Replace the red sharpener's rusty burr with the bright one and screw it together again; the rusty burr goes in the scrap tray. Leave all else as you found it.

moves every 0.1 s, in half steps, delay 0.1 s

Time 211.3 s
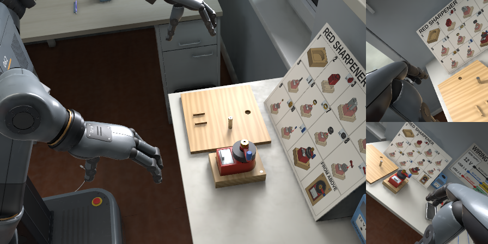C546 R463633350499600499598501518096t517487622i529606624m506607625r482607621e396661332 L496637467501600500402501482096t517513622i529394623m506393625r482393621e418601535

hold
B505500498
B517500495
B533500490
B546499486
B552499483
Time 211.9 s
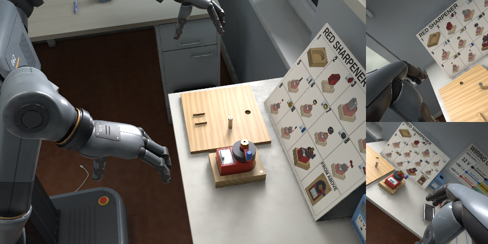C546 R472632349500600499599500516096t517487622i529606624m506607625r482607621e405662333 L507636465501600500401501484096t517513622i529394623m506393625r482393621e433601535

B551499484
B544499487
B532500491
B516500497
hold
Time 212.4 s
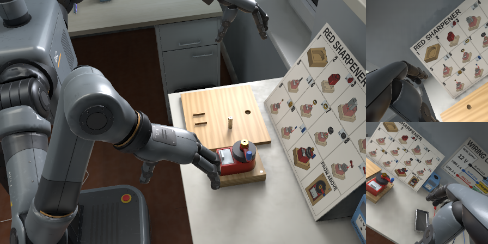C546 R490633347499600499599501512096t517487622i529606623m506607625r482607621e420661333 L530638461500600500401500489096t517513622i529394623m506393625r482393621e457601534

hold
hold
hold
hold
hold
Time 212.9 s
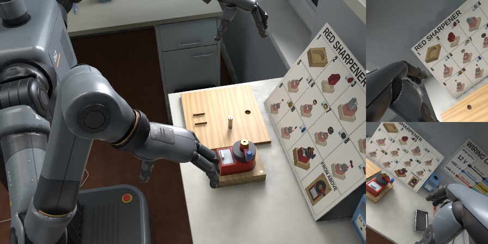C546 R489633347499600499599501512096t517487622i529606623m506607625r482607621e420661333 L529637462501600500401501489096t517513622i529394623m506393625r482393621e456601534

hold
hold
hold
hold
Rm500496500
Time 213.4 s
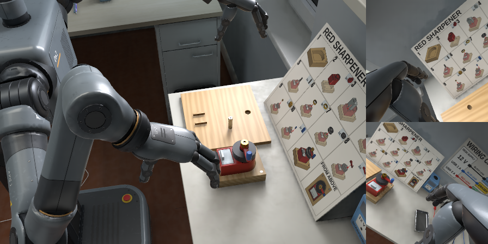C546 R489633347499600499599501512096t517487622i529606623m506607625r482607621e420661333 L529637462501600500401501489096t517513622i529394623m506393625r482393621e456601534

Rm500476498r501485501
Rm500450481r504457493
Ri500499500m500446457r505439466
Rm500467458r503453449
Rm500489475
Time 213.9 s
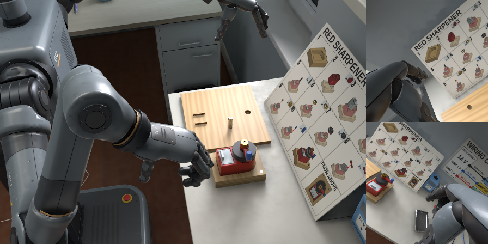C546 R488633347499600499599501512072t517487622i529605624m506546586r487543588e420661333 L529637462501600500401501489096t517513622i529394623m506393625r482393621e456601534

Rm500497493
Rm500499495r500500492
hold
Rr500501497 Lt511493502i501495498m500498500
Lt543468500i501488494m500490498r499495498
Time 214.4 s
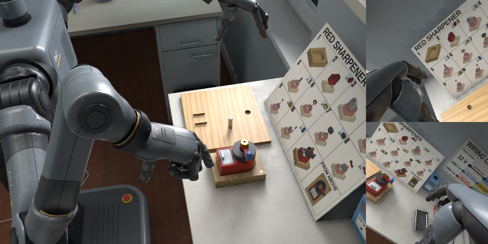C546 R488633347499600499599501512071t517487622i529605624m506544575r487540567e420661333 L529637462501600500401501489096t517512622i529394623m506393625r482393621e456601534

Lt559438484i503474484m500478494r499486495
Lt544417463i504468475m500467486r497473485
Lt500416454i503477481m500471484r497472481
Lt479444467i501490490m500482487r498481485
Lt483477487i500496496m500492493r499493494
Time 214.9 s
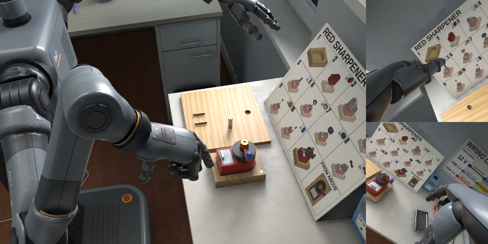C546 R489633347499600499599501512071t517487622i529605624m506544575r487540566e420661333 L529637462501600500401501488031t570405577i533361601m506354608r479360602e456601534

Lt492496500m500502501
Lt495506509i499508507m500534518r502519514
Lt489512515i498520516m500588508r507570517
Lt481517515i497523517m500599464r508598481
Lt478516510i498516510m500566443r506576447
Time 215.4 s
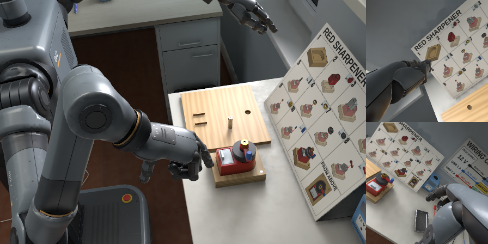C546 R489633347499600499599501512071t517487622i529605624m506544575r487540566e420661333 L529637462501600500401501488000t552411590i531377614m506441611r485433615e456601534

Lt484512506i499510505m500520458r502531448
Lt493506502i499508503
Lt497502501m500500494r500500493
R501500502500502500500t500502500i499496501 L500502500498500501500m500499495r500499495
R511508517500518500500t500507502i499488502e481488490 L497520491479506506500t499500500
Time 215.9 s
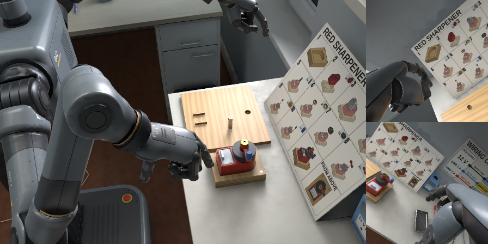C546 R489633347499600499599501511070t517487622i529604624m506544575r487540566e420661333 L529637462501600499401501489000t535423595i530390620m506461566r487463562e456602534

R524518538500540500500t500512502i498484501e464466477 L494548477455514512500t500500499
R534522554500552500500t500513501i499487500e475454477 L491578469431520516500
R539524560500554500500i499489499e498452484 L490598461414522516500
R539526560500556500500i499488500 L490610455407522514500
R538526558500556500500t500505499i499487500 L487612447409520512500
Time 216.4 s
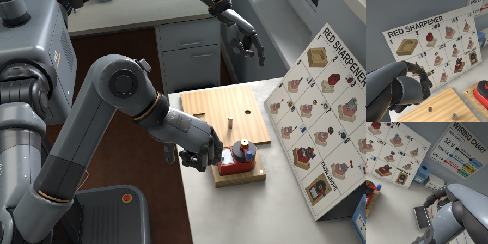C546 R498639360499600499594501466044t517503624i527582625m506544575r487540566e417649329 L526657450482580443402487512000t535422594i530390620m506460565r487463560e454630548

R537526555502556499500t500510500i499488500 L486594443427514505500
R535526555501554497500t500512500i499488500 L483572442448510498500
R530524549501546497500t500510500i500496500 L483546447468508494500
R524518538502538499500t500509500i500495500e540418517 L486530456485504495500
R522514532502534499500t500509500e552466520 L489518464494504496500
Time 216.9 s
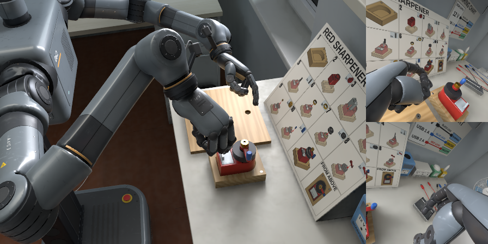C546 R506645373499600499568500427023t517517624i525568625m506544575r487540566e428625330 L522673435474550417404495527000t535423594i530390620m506460565r487463560e449660544

R522512532502532499500t500511500e565500526 L488518466494504496500
R524516538502532499500t500505499i499493499e561484529 L490516465494504496500
R523516539500532500500t500501500i500499500e549452529 L490516467496504495500
R521514535498532501500t500501500e544438533 L489514470498504494500
R522516537500536500500t501515497i499489496m500500498r500500499e547440541 L493510479499504496500
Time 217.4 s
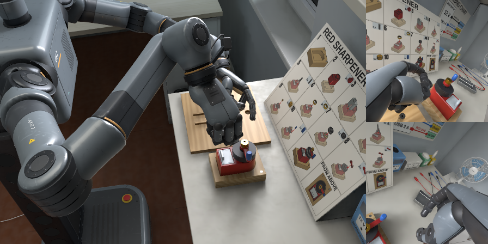C546 R513649381499600500542500409013t517525624i525563625m506544575r487540566e443617338 L519678426473548417405500531000t535423594i530390620m506460565r487463560e449665538

R524518538500538500500t500503500i500502500m500499500r500500501e550440550
R528520541500540500500m500500501e553446557
R532522546500548500500m500500501r500500501e559452570
R534524552498554501500e562460582
R532530548497548499500e555470580 L498500501
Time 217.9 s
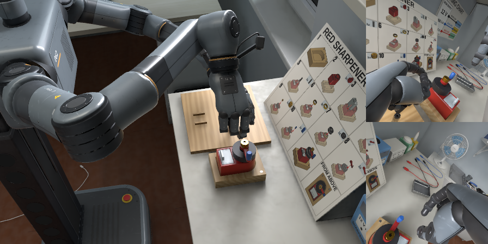C546 R521655393499600500500500400010t517528624i525565625m506544575r487540567e459603355 L518678425472548417405501532000t535423594i530390620m506460565r487463560e449666537

R526536537499536498500e538480565
R513540519502520499500e521486541
R502540506502508499500e509494518
R497526499e503496508
R499510498
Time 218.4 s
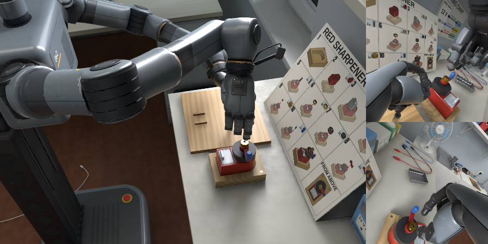C546 R525665399499600500482500402010t517528624i525565625m506544575r487540567e464600365 L518678425472548417405501532000t535423594i530390620m506460565r487463560e449666538

hold
hold
R503516501e503496508 L495502487
R503532501e505492513 L492504471498500501500
R503532501 L490506467
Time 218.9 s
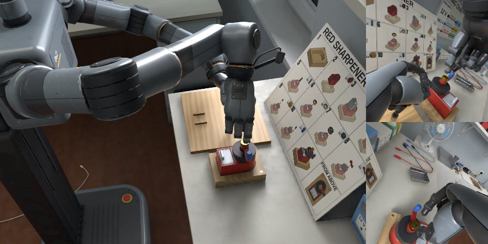C546 R525668399500600501482500402010t517528624i525565625m506544575r487540567e465599367 L517678422472548417405501532000t535423594i530390620m506460565r487463560e449666536

R502528499 L492508473
R502524499 L492508477
R500518500 L494504483
R498510501 L497502491
hold
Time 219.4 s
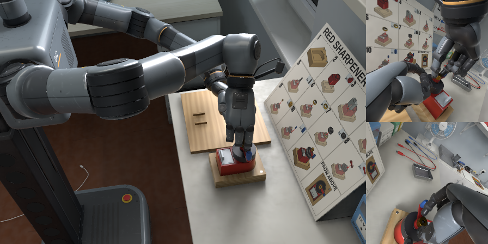C546 R526674399500600500482500402010t517528624i525565625m506544575r487540567e466601367 L516680416472547416405501532000t535423594i530390620m506460565r487463560e451666533

hold
hold
R500500500t500506500i500496500
hold
Ri500496500
Rt501505499i500497499r500500499
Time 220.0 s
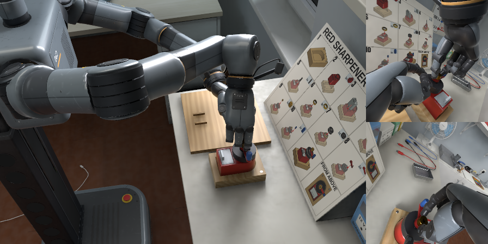C546 R526674399500600501482500402006t517531624i525563625m506544575r487540567e466601367 L516680416472547416405501532000t535423594i530390620m506460565r487463560e451666533

Rt502515495i499486495m500500497r500500497
Rt503525490i498477490
R500500500500480500500t504527489i498474488m500500497r500500497
R499500498500444500500t505526489i498474487m500500497r500500497
R499498496500414500500m500500497r500500497e463488450
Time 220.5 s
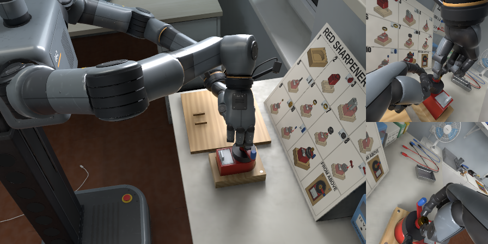C546 R526674399499600500501500400002t513534623i525561624m506544571r487540563e464600364 L516680417472547416405501532000t535423594i530390620m506460565r487463560e451666533

R499498496500400500500t508526490i498475488m500500497r500500497
R499498498502396499500m500500497r500500497
R499498498502394499500
R502498499502394499500t510526489m500500497r500501497e425510429 L499500498
R502498499502394499500
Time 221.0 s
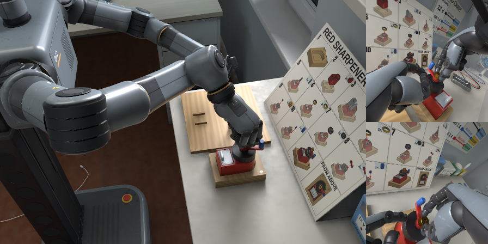C546 R526674398499600499583500444001t512534623i525560624m506544567r487541559e448601346 L516680416472547416405500532000t535423594i530390620m506460565r487463560e451667533

R501498502502394499500t510526489m500500497
R503498501502394499500i498475488m500501498r500501499
R504498501504402499500
R504498501504416499500e474496488
R504498499502424499500
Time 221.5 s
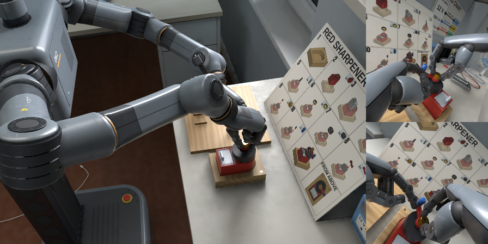C546 R527674398500600500595500532002t514534623i525560624m506545564r487542557e435603337 L515680416472547417405501532000t535423594i529391620m506460565r487463560e451666533

R504498501502428499500
R504498501500430500500 Li500499500
R504498501500430500500t510527489r500501500e525508510
R503500503500424500500e536524510
R501500504500416500500e548534515 Li500500501
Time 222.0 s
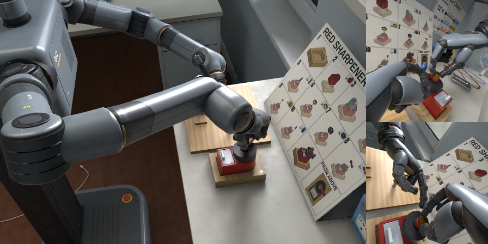C546 R528674398501600500553500584003t515534623i525560624m506545564r486543557e440605339 L515680416472547416405501532000t535423594i529390620m506460565r487463560e451667533

R499500504501408502500
R499500504501400502500
R499500504501396502500
R499500504499394503500e578526568
R497500503498392501500
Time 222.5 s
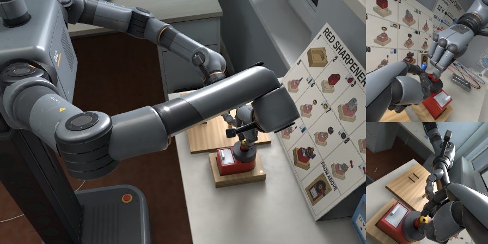C546 R528674399501600501465499593003t516533623i525561624m506545564r486543557e458613351 L516680416472547416405501532000t535423594i529391622m506460565r487463560e451666533

R495500504498394501500
R494500502496394501500e555512576 Li500500499
R496500501496394501500e544500575
R496500501496396501500 Li500498499
R496500499496402501500e518494544
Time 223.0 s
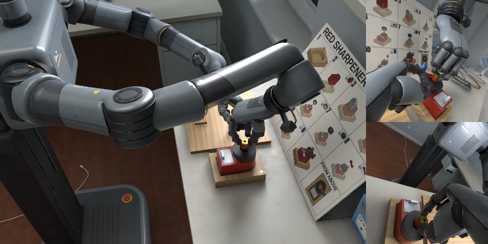C546 R527674400500600502402500522003t516533623i525561624m506545564r486543557e471616368 L515680416472547416405501532000t535423594i529391621m506460565r487463560e451667533

R495500498496420501500e510478533
R497498497496456501500
hold
R499500498497498499500 L500500500
hold
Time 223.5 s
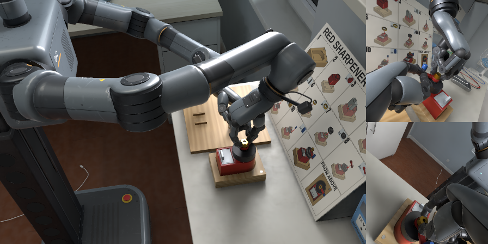C546 R526674400499600501401500485003t517533623i525561624m506545564r486543557e473614373 L516680416472547416405501532000t535423594i530390621m506460565r487463560e451667533

hold
Rt505517494i499484494
Rt501503499i500497499 Li500501500
R500500500500498500500t500499500i500501500
R500498500500504500500t500499500i500501500
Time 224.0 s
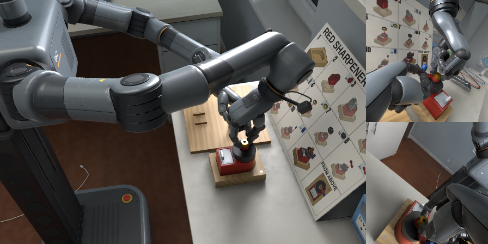C546 R526674400500600501401500485006t516532623i525562625m506545564r486543557e473613373 L516680416472547416405501532000t535423594i529391621m506460565r487463560e451667533

R500496500500540500500t500499500i500501500 Li500499500
R503494501500578500500t500499500i500501500e491496482
R504492499500596500500
R503492497500604500500t501499500e471488449
R501494497500606500500e460482438
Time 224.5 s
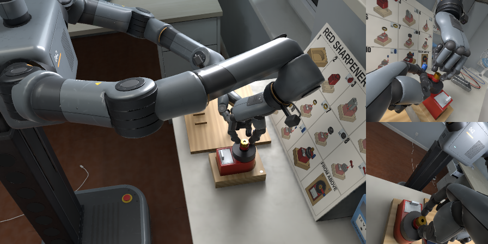C546 R527673400500600500413500550008t516530623i525564625m506545564r486543557e469612366 L516680416472547416405501532000t535423594i530389621m506460565r487463560e451666533

R501496497502606499500
R501498497502606499500t500498500m500499505r500498504
R501498496502606499500m500498507r500497506e429474428
R499498496501606497500m500499507r500498507
R499498496501604497500m500500506r500499505
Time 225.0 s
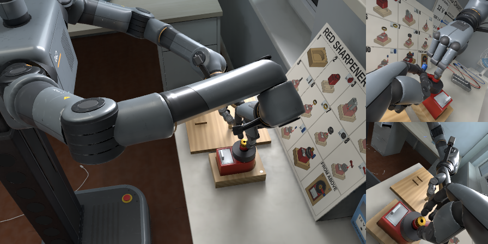C546 R528672399500600499494501600009t517528624i525564625m506543570r487540562e453606347 L516680416472547417405501532000t535423594i530389621m506460565r487463560e451666533

R499498496502598499500r500500504e429476456
R499498496502590499500
R497498499499582498500m500500501e446480475
R496500499499576498500m500500501
R496498501501570497500
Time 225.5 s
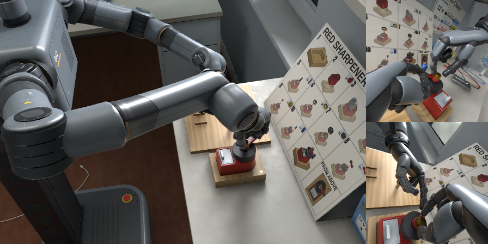C546 R528672398499600499569501572009t517528624i525564625m506543574r487540566e437601339 L515680416472547416405501532000t535423594i530389621m506460565r487463560e450666533

R494498502501570497500
R496500501501572497500e488498496
R497500503499572498500
R497500503500580500500
R496502501500594500500
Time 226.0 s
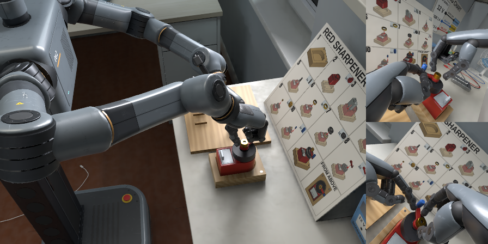C546 R527672398499600500599501511009t517528624i525564625m506543575r487540566e436601339 L515680416472547416405501532000t535423594i530389621m506460565r487463560e450666533

R497500499499604498500e550480537
R497500499497606499500
R498500501498606501500
R497502503498606501500e572476576
R497504503498606501500
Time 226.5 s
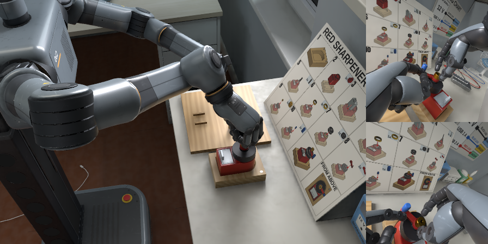C546 R526672398500600501564500423009t517528624i525564625m506543575r487540566e452595352 L515680416472547416405501532000t535423594i530389621m506460565r487463560e451667533

R499504503498606501500
R497508503499602503500e557502575
R497510503499596503500e546506568
R497506503499566503500
hold
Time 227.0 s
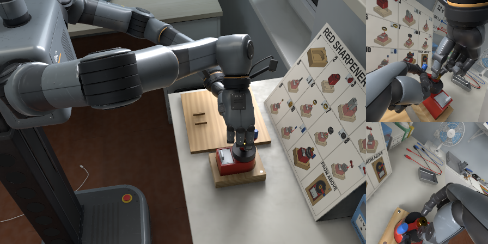C546 R526674399500600500484500401010t517528624i525564625m506543575r487540566e465596369 L516680416472547416405500532000t535423594i530389621m506460565r487463560e451667533

R498500501501506502500
R498500501
hold
hold
hold
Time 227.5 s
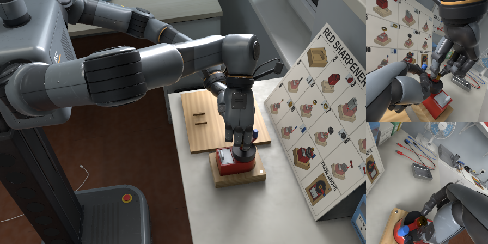C546 R525674399500600500482500402010t517528624i525564625m506543575r487540566e466596370 L515680416472547416405501532000t535423594i530389621m506460565r487463560e451667533

Rt500504500i500497500
R500500500t500505500i500496500
R500500500501498497500t500505500i500496500
R500500500499492498500t500501500i500499500
R499500498500458500500t501506498i500494498m500500499r500500499
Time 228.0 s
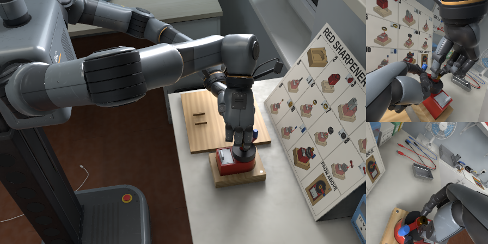C546 R526674399500600500484500401006t516531624i525562625m506543575r487540566e465596370 L515680416472547416405501532000t535423594i530389621m506460565r487463560e451667533

R501500497500420500500t501512496i499488495m500500497r500500497
R501500496500398500500t502515495i499485494e453490434
R499500496502392499500m500500497r500500497
R500498500502388499500t503515496m500500497r500500497
R502498499500386500500m500500497r500500497e426518420
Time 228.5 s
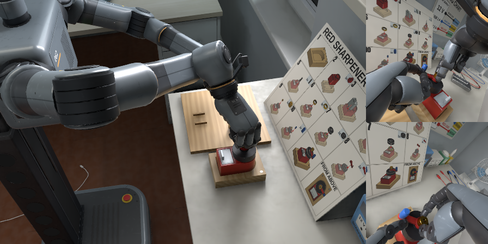C546 R526674398500600500568500427003t515532623i525561624m506544570r487540562e452596352 L515680416472547416405501532000t535423594i530390621m506460565r487463560e451666533

R502498499500388500500t504514496m500500497r500500497
R503498501502388499500
R503498501502396499500i499486495m500500497r500501497
R503498501502406499500
R504498501502414499500m500500497e474498488
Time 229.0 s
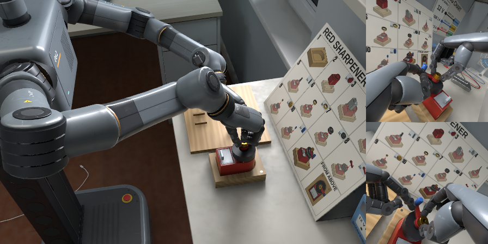C546 R527674398500600499599500517003t515532623i525561624m506544566r487541558e436601339 L515680416472547417405501532000t535423594i530390621m506460565r487463560e451666533

R504498501502424499500m500501498r500501499
R504498501502430499500
R504500501500432500500e514506503
R503500501500430500500e525522504
R501500502500428500500e534534505
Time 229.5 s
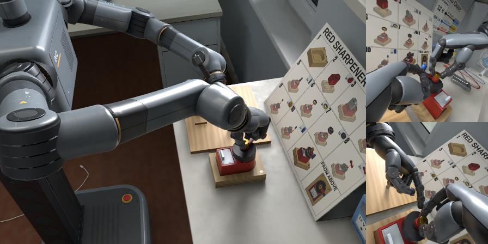C546 R528674398501600500566500575004t515532623i525561624m506545564r487542557e438602339 L515680416472547416405501532000t535423594i530390621m506460565r487463560e451666533

R501500504500424500500e542538510
R501500504501408502500
R499500504501394502500
R500500506500386500500
R498500505498386501500
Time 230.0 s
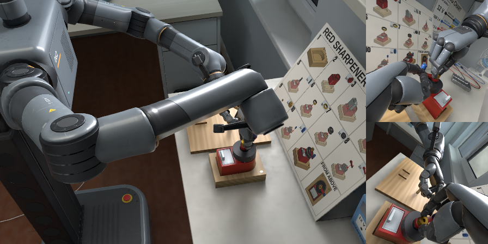C546 R528674399502600501483499599004t516532623i525561624m506545564r487542557e454612347 L516680416472547417405501532000t535423594i530390621m506460565r487463560e451666533

R495500504496386501500t505515496m500500499r500501500e579524578
R497500503496386501500
R497500503496386501500e555508582
R496500501496388501500
R496500499496394501500e529504556 Li500500499
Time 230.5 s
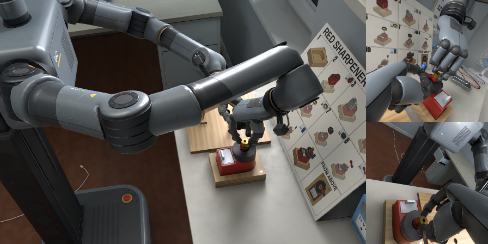C546 R527674400501600502406500534004t517532624i525561624m506545563r486543557e470616366 L516680416472547416405501532000t535423594i530390621m506460565r487463560e451666533

R496500499496408499500e517486541
R497500499496446499500
R497500499496482499500
R499500498 Li500500501
hold
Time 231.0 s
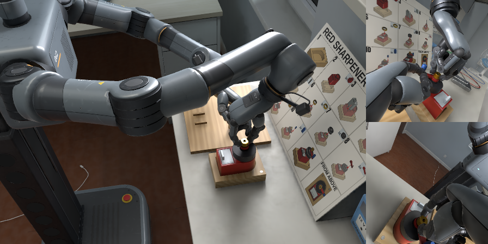C546 R526674400501600502400501491004t517532624i525561624m506545563r486543557e472615371 L515680416472547416405501532000t535423594i530390620m506460565r487463560e451667533

R500500500498500501500t503514495
Rt501507498i499493498
R500500500500498500500t500499500i500501500
hold
Rt500499500i500501500
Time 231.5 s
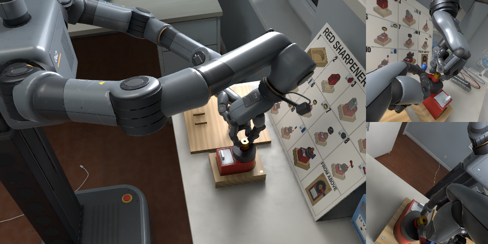C546 R526674400500600501400500490007t517530624i525562625m506545563r486543557e473615372 L515680416472547416405501532000t535423594i529390621m506460565r487463560e451666533

R500498500500526500500t500498500i500502500
R502494499500566500500
R503492497500596500500e483490466
R503492497500608500500t500499500i500499500m500499505r500498504e471484449
R503492497500610500500i500499500m500498507r500498506e458480437
